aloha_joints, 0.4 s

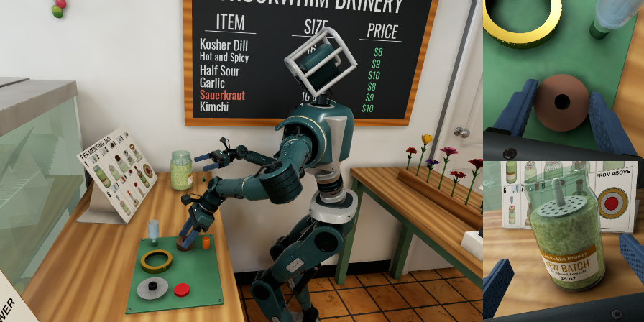R joints 17 8 -27 99 -125 36 -37, 539 32 908, 61 77 -15, 78 -62 0, 110. L joints 88 102 -119 130 -148 63 92, 328 482 836, 40 37 -83, 68 -74 0, 53. Torso joints 369. Base. Camera -183 1214 1454, 37 -86 -36, -91 -42 5
[1.529, 1.772, -2.072, 2.270, -2.578, 1.091, 1.603, 0.48, 0.296, 0.145, -0.463, 1.726, -2.182, 0.634, -0.643, 1.00, 0.369, 0.000, 0.000, 0.000]

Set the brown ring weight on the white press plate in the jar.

[1.541, 1.790, -2.023, 2.298, -2.528, 1.122, 1.548, 0.46, 0.296, 0.146, -0.463, 1.726, -2.181, 0.633, -0.644, 1.00, 0.369, 0.000, 0.000, 0.000]
